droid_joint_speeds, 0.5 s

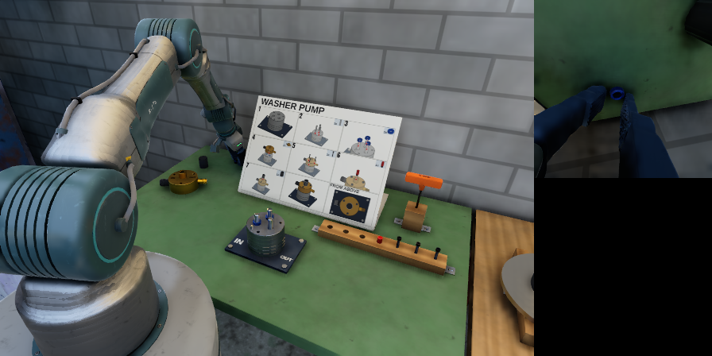R joints -19 68 65 -14 20 58, 804 238 21, 46 7 -89, 39 88 27, 25. Torso joints 253. Base. Camera -146 -342 601, 77 37 -52, 43 -90 -2

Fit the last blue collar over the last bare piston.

[0.00, 0.02, -0.01, -0.05, -0.02, 0.05, 0.83, 0.000, 0.000, 0.000, 0.000]
